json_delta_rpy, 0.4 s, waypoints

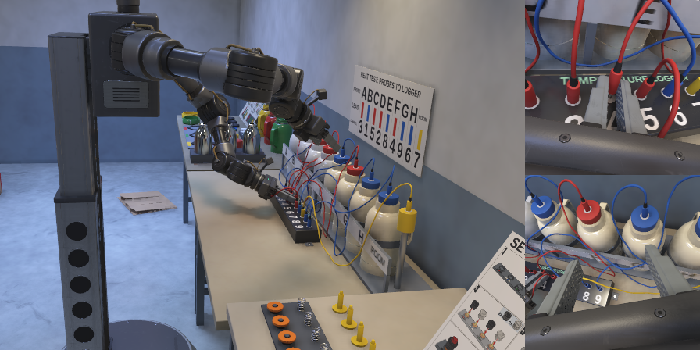R 596 -242 1101, 70 30 -65, 39 -92 0, 70. L 590 50 824, 87 -30 -38, -31 -95 3, 11. Base. Camera 118 -1598 1460, 20 93 -31, 98 -20 5

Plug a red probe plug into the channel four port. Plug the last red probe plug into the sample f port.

{"right": {"position": {"x": -20.0, "y": -23.4, "z": 7.4}, "rotation": {"roll": 0.0, "pitch": 0.3, "yaw": 0.1}}, "left": {"position": {"x": -0.6, "y": 0.5, "z": -5.0}, "rotation": {"roll": 0.5, "pitch": 0.9, "yaw": -0.1}, "grip": 0.00}}
